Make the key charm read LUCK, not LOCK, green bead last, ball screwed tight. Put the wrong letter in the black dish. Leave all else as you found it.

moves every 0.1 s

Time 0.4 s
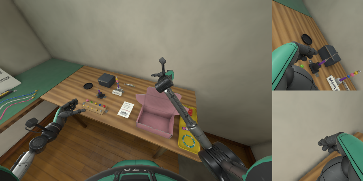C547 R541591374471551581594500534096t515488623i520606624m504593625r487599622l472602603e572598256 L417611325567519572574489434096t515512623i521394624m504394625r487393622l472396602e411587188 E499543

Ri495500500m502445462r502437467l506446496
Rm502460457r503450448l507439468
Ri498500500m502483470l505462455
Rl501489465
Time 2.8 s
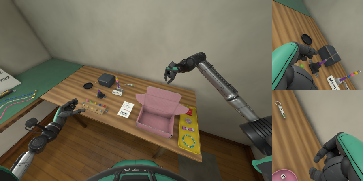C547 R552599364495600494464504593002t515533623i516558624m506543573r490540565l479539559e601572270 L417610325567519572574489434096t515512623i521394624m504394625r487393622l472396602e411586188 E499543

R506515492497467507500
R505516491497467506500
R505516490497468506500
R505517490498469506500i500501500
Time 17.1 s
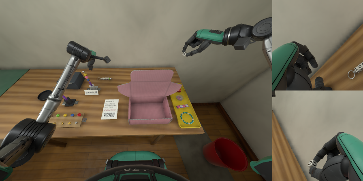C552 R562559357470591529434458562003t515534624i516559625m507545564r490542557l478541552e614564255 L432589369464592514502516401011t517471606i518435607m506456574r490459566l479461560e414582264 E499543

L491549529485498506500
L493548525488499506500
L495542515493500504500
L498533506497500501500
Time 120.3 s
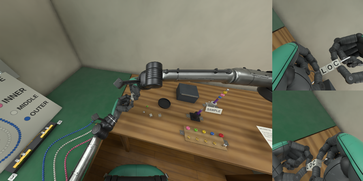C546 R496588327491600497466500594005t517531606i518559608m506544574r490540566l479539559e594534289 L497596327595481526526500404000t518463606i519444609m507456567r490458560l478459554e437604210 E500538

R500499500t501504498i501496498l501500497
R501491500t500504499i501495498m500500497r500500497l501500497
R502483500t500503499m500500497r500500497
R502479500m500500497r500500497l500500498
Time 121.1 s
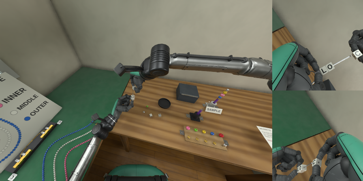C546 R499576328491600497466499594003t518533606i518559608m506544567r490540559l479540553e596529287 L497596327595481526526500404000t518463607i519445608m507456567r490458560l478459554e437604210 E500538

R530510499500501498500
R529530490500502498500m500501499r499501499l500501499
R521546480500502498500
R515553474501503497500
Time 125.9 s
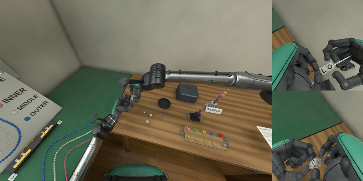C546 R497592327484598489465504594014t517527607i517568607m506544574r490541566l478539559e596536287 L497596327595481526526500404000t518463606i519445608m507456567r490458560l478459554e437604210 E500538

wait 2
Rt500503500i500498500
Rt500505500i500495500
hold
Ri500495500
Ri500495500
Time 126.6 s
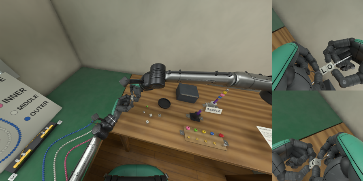C546 R497592327484598489465504594007t517531607i518563608m506544574r490541566l478539559e596536287 L497596327595481526526500404000t518463606i519445608m507456567r490458560l478459554e437604210 E500538

Rt500501500i500495500
Rt500502500i500495500
Rt500501500i500499500
Rt500501498i500498498r500500499
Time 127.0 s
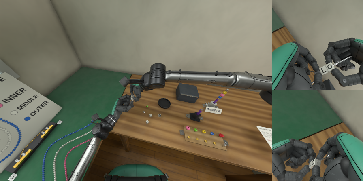C546 R497592327484598489465504594004t517532607i518559609m506544574r490541566l478539559e596536287 L497596327595481526526500404000t518463606i519445608m507456567r490458560l478459554e437604210 E500538

Rt501503498i501497498m500500497r500500497l501500497
R500499500
R500492500i501496498m500500497r500500497
R501484501t500503499i501495498m500500497r500500497l501500498
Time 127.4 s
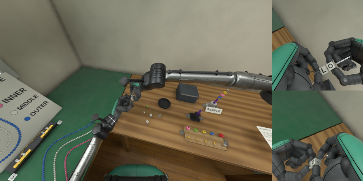C546 R497591327484598489465504594003t518533606i519559608m506544571r490541563l479539557e596536287 L497596327595481526526500404000t518463606i519445608m507456567r490458560l478459554e437604210 E500538

R501480501m500500497l500500498
R501479501m500500497r500500497l500500498e503488499
R501479501m500500497l500501498e500487500
R502480501
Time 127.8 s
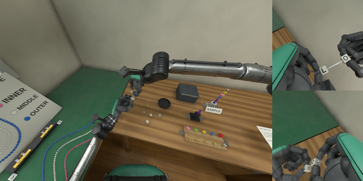C546 R497582327484598489465504594003t518533606i519559608m506544567r490540559l479540554e597531287 L497596327595481526526500404000t518463606i519445608m507456567r490458560l478459554e437604210 E500538

R504479502m500501498r500501498l500501499
R509479503
R522489507
R535503510501501500500
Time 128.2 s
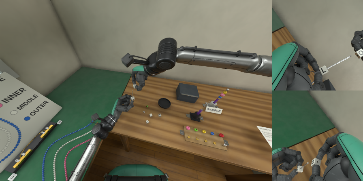C546 R502575329484598490465504594003t518533606i519559608m506545565r490541558l478541553e600529285 L497596327595481526526500404000t518463606i519445608m507456567r490458560l478459554e437604210 E500538

R543518512501502499500
R544530513501502498500e526510476
R543536513502502498500e523510476
R542537513502502499500
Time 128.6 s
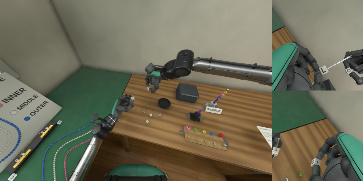C546 R520586334485599492468503595003t518533606i519559608m506545565r490541558l478541553e611533275 L497596327595481526526500404000t518463606i519445608m507456567r490458560l478459554e437604210 E500538

R542537512502502499500
R543537513502503498500 Lt499497498
R542537513502503498500
R540539512502502498500
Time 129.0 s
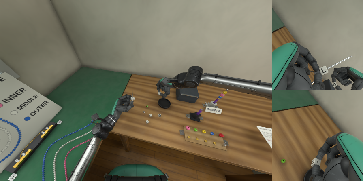C546 R538602340487599495471501596003t518533606i519559608m506545565r490541558l478541553e617538266 L497596327595481526526500404000t518463606i519445608m507456567r490458560l478459554e437604210 E500538

R534541510501502499500
R526542508501502499500e501508497
R515538504
R506529502
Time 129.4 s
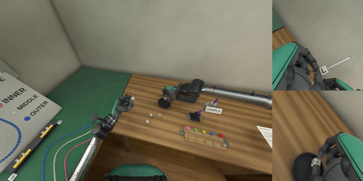C546 R549619343488599496473500596003t518533606i519559608m506545565r490541558l478541553e618542264 L497596327595481526526500404000t518463606i519444608m507456567r490458560l478459554e437604210 E500538

R501516500
hold
hold
hold
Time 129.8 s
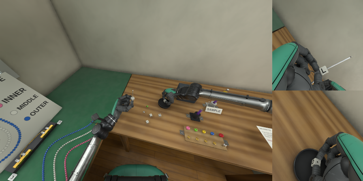C546 R549623343488599497473500596003t518533606i519559608m506545565r490541558l478541553e617544265 L497596327595481526526500404000t518463606i519444608m507456567r490458560l478459554e437604210 E500538

R500500500
hold
R499505500
R499514500
R499517500
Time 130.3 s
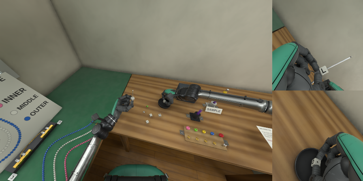C546 R549626343488599497473500596003t518533606i519559608m506545565r490541558l478541553e617545266 L497596327595481526526500404000t518463606i519444608m507456567r490458560l478459554e437604210 E500538

R499514499
R499507500
hold
hold
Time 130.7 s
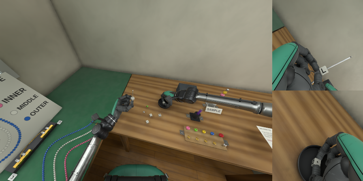C546 R549629344488599497473500596003t518533606i519559608m506545565r490541558l478541553e616547266 L497596327595481526526500404000t518463606i519444608m507456567r490458560l478459554e437604210 E500538

hold
Rt499502499i500496498r500501500l500501499
Rt500501500i500499500l500500499
Rt500499500i500501500r500499500l500500501
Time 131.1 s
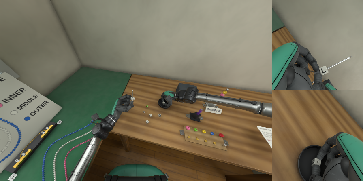C546 R549629343488599497473500596003t518533606i518559608m506545565r490542558l478541552e616547266 L497596327595481526526500404000t518463606i519444608m507456567r490458560l478459554e437604210 E500538

Rt500498500r500499500l500499501
Rt500497500i500502500
Rt500497500i500503500
Rt500494502i500507500m500500501r500500501l501500501
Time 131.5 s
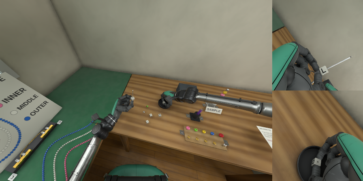C546 R549629344488599497473500596005t518532605i519560607m506545565r490541558l478540553e616547266 L497596327595481526526500404000t518463606i519444608m507456567r490458560l478459554e437604210 E500538

R500502499t499493502i499508500m500499505r500500502l501499503
Ri498508501m500500506r500501504l501499504
R501503499500500500500t499494500i498507501m500500506r500500504l500499504
R501503499t499495500m500500504r500500504l500500503
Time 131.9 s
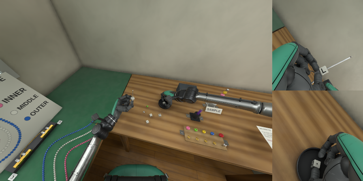C546 R549629344488599497473500596013t518527606i517567607m506544572r490541562l479539558e616546266 L497596327595481526526500404000t518463606i519444608m507456567r490458560l478459554e437604210 E500538

R501498498t499499499i499501500m500499503r500499504l500500502
R501491498t500503499i501497499m500499500r500499501l501500500
R500480499t500505499i501495499m500500497r500500497l501500497
R500471500m500500497r500500497
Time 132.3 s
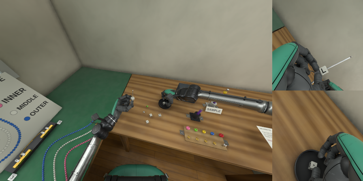C546 R549623343488599497473500596009t517530605i518564606m506543571r490540563l479539557e617545265 L497596327595481526526500404000t518463606i519444608m507456567r490458560l478459554e437604210 E500538

R500465500t500499501i500500501m500500502r500500502l500500502
R500466500t500499501i500500501m500500503l500500503
R500478500t500498501i499501501m500500503r500500502e503490497
Rr499500501l500500501e501494500
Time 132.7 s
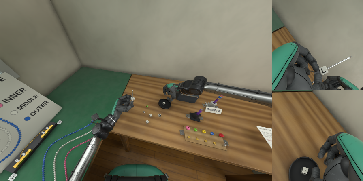C546 R549612343488599497473500596010t517529606i518565607m506543574r491540565l479539559e619541263 L497596327595481526526500404000t518463606i519444608m507456567r490458560l478459554e437604210 E500538

R500499500
Rr500500501
hold
Rt500498504i499505506
Rt501490513i498517515
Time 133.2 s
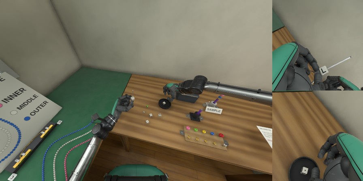C546 R549612343488599497473500596012t517528607i517566609m506543574r490540566l479539560e619540263 L497596327595481526526500404000t518463606i519444608m507456567r490458560l478459554e437604210 E500538

Rt499473517i496531516
Rt498468512i499533508
Rt498473504
Rt499485499
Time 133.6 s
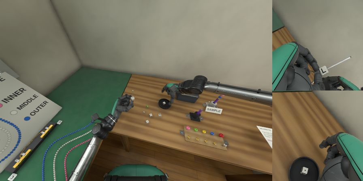C546 R549612343488599497473500596064t516495624i515604624m506543574r490540566l479539560e619540263 L497596327595481526526500404000t518463606i519444608m507456567r490458560l478459554e437604210 E500538

hold
Rt499497499
hold
hold
R499500497t500508502i500492502
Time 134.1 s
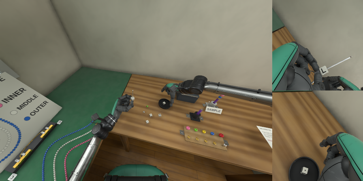C546 R549612343488599497473500596071t515488623i515605624m506543574r490540566l479539560e619540263 L497596327595481526526500404000t518463606i519444608m507456567r490458560l478459554e437604210 E500538

R497500494500501500500t500514502i500487502
R496500493500501499500t500516501i500485501
R496500492500501499500t500511500i500489500
R496500491501501499500t500509500i500490500
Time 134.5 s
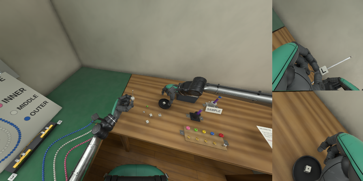C546 R547612341489599497474500597046t515504625i515589626m506543574r490540566l479539560e619540262 L497596327595481526526500404000t518463606i519444608m507456567r490458560l478459554e437604210 E500538

R496501490500502499500t500511500i500489500
R495501489500502499500t500512500i500489500
R494501488500502498500t500509500i500489500
R493501487500503498500t500509500i500487500
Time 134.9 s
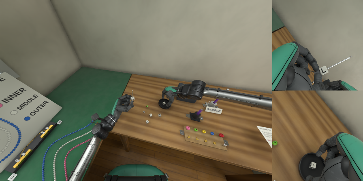C546 R545613336491600498477500597027t515517625i515575626m506543574r490540566l479539560e620541261 L497596327595481526526500404000t518463606i519444608m507456567r490458560l478459554e437604210 E500538

R493501486500503498500t500509500i500494500
R493501485501503498500t500506500i500497500
R492501485501504497500t500504499i500493499m500500499r500500499l500500499
R492501485500504497500i500497500m500501500r499500500l501500500
